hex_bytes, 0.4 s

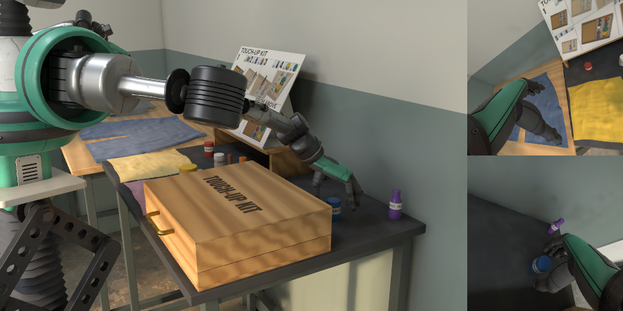R 227 465 1016, 0 100 1, 100 0 0, 62, tips 15 8 125, 21 85 126, 4 85 126, -12 86 122, -27 84 111. L -384 226 1534, 0 100 0, -67 0 -74, 96, tips 15 12 123, 21 -106 124, 4 -106 125, -13 -107 122, -28 -104 102. Base. Camera 509, -1 31 95, 100 3 0

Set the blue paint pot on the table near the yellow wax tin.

8027F98288008008005B2800800800800800800800800800800800800800800800800800800800800800000800800800800800800800800800800800800800800800800800800
